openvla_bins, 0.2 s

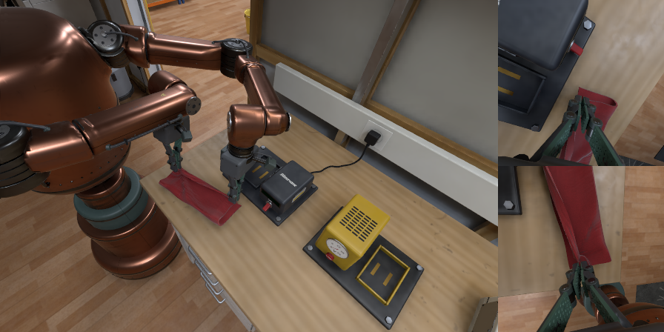R -242 -4 801, -13 72 68, -53 53 -66, 3. L -44 91 734, -13 72 68, -53 53 -66, 3. Camera 1557, 3 -62 -78

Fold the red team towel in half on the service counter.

128 128 129 128 128 128 0 129 128 129 128 128 128 0
